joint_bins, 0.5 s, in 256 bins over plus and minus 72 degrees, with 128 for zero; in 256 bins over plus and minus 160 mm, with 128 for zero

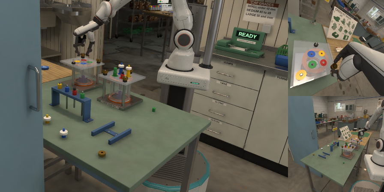R joints 85 13 117 34 22 -60, 174 -569 174, -1 0 -100, 43 -90 0, 16, tips 20 40 176, 24 92 179, 10 63 99, -14 59 88, -31 57 80. Torso joints 540. Base. Camera 1745 91 611, -92 -16 -37, -21 97 11

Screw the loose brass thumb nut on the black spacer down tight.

128 128 128 128 128 128 0 122 140 127 135 116 127 128 128 128 128 128 128 128 128 128 128 128 128 128
